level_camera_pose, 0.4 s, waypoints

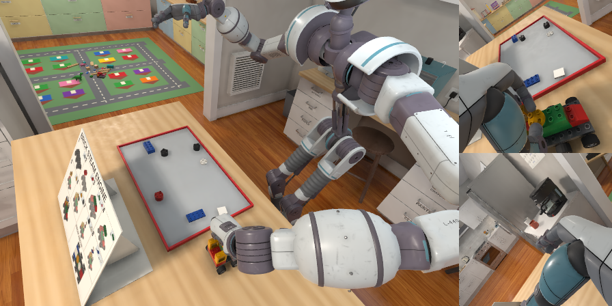R -218 327 1140, -26 25 -93, -95 9 29, 119, tips 21 -14 152, 30 130 154, 6 130 155. L 58 706 360, 2 100 4, 58 2 -82, 13, tips 24 -34 134, 26 -79 136, 9 -56 78. Base. Camera 783, 7 67 74, 99 -10 0
R446582535474525407405509529119t500500500i500500500m500500500 L515677340502600504558502418013t500500500i500500500m500500500 B500500500

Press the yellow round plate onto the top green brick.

L515678340502600504558502418000t502488495i502512495m500500501
